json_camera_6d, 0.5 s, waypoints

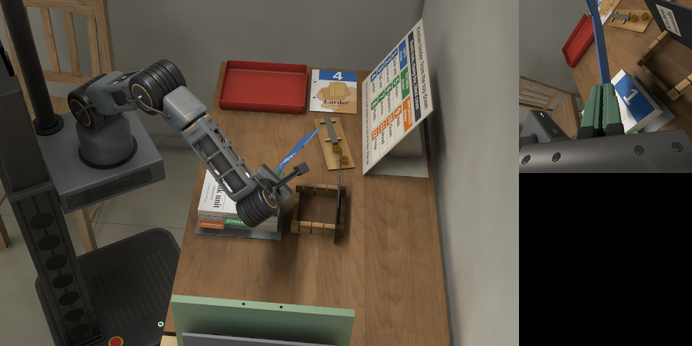R 39 8 1681, 23 -35 91, 72 69 8, 1. Base. Camera 1464, 0 -69 -73
{"arm": {"position": [0.039, 0.008, 1.681], "rotation": [0.649, -0.639, -0.413, 0.724, 0.686, 0.076], "gripper": 0.001}, "base": [0.000, 0.000, 0.000]}

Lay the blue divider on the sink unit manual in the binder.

{"arm": {"position": [0.039, 0.007, 1.681], "rotation": [0.647, -0.640, -0.415, 0.725, 0.685, 0.075], "gripper": 0.000}, "base": [-0.033, 0.000, 0.029]}
